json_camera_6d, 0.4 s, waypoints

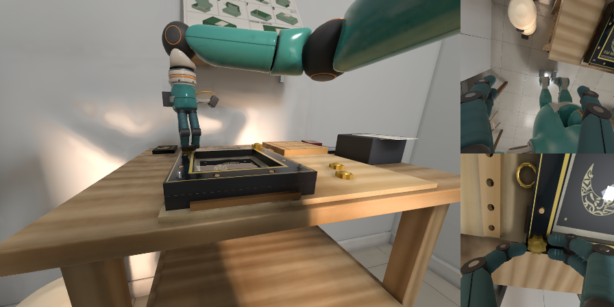R -108 -11 385, 0 98 22, 42 20 -89, 30, tips 0 -24 130, 12 23 131, -12 22 131. L -278 -159 50, 0 97 22, 93 -8 36, 126, tips 0 75 145, 12 -74 147, -12 -74 147. Base. Camera 926, 0 -97 -22
{"right": {"position": [-0.108, -0.011, 0.385], "rotation": [0.907, -0.097, 0.409, 0.420, 0.200, -0.885], "gripper": 0.030, "thumb": [0.000, -0.024, 0.130], "index": [0.012, 0.023, 0.131], "middle": [-0.012, 0.022, 0.131]}, "left": {"position": [-0.278, -0.159, 0.050], "rotation": [-0.371, -0.208, 0.905, 0.929, -0.083, 0.361], "gripper": 0.126, "thumb": [0.000, 0.075, 0.145], "index": [0.012, -0.074, 0.147], "middle": [-0.012, -0.074, 0.147]}, "base": [0.000, 0.000, 0.000]}

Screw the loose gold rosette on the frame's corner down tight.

{"right": {"position": [-0.106, -0.010, 0.385], "rotation": [0.392, -0.209, 0.896, 0.920, 0.087, -0.383], "gripper": 0.030, "thumb": [0.000, -0.024, 0.130], "index": [0.012, 0.023, 0.131], "middle": [-0.012, 0.023, 0.130]}, "left": {"position": [-0.278, -0.159, 0.051], "rotation": [-0.371, -0.208, 0.905, 0.929, -0.083, 0.361], "gripper": 0.126, "thumb": [0.000, 0.075, 0.145], "index": [0.012, -0.074, 0.147], "middle": [-0.012, -0.074, 0.147]}, "base": [0.000, 0.000, 0.000]}
